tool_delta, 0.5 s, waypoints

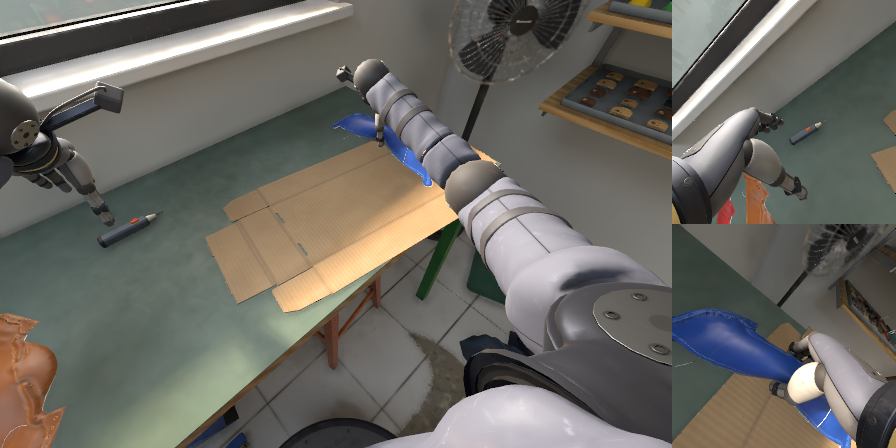R 138 474 698, 0 100 0, 73 0 69, 23, tips 18 26 125, 21 64 125, 4 64 126, -13 65 122, -28 70 110. L -384 343 344, 0 100 0, 68 0 -73, 96, tips 15 12 123, 21 -106 124, 4 -106 125, -13 -107 122, -28 -104 102. Base. Head -27 50. Camera 1294, 0 76 65, 100 0 0

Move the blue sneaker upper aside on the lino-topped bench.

R524401455500500471498t502502500i500500500m500500500r500500500l501498499 L500500500m500500500 B500500500
